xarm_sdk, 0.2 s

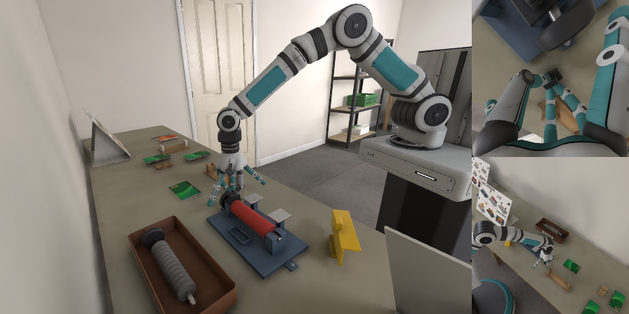R 646 -137 33, 0 0 -100, 33 -94 0, 9, tips 0 -13 145, 109 -35 133, 6 10 145, -6 10 145, -109 -35 133. Base. Camera 794 523 421, -23 -90 -36, -96 26 -6
arm.set_servo_cartesian([645.7, -137.4, 33.5, -179.9, -0.3, 19.4])
arm.set_gripper_position(47)
arm.move_thumb(0.0, -13.5, 145.4)
arm.move_index(108.7, -35.3, 132.9)
arm.move_middle(6.2, 10.3, 145.1)
arm.move_ring(-6.2, 9.9, 145.3)
arm.move_little(-109.1, -35.5, 132.7)
base.move(0.0, 0.0, 0.0)

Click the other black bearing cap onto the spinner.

arm.set_servo_cartesian([644.4, -132.2, 57.6, -179.9, -0.4, 19.4])
arm.set_gripper_position(100)
arm.move_thumb(0.0, 19.3, 118.2)
arm.move_index(102.5, -33.3, 137.7)
arm.move_middle(-8.8, -13.0, 123.7)
arm.move_ring(9.9, -14.8, 122.0)
arm.move_little(-102.6, -33.5, 138.2)
base.move(-0.1, 0.1, 0.0)
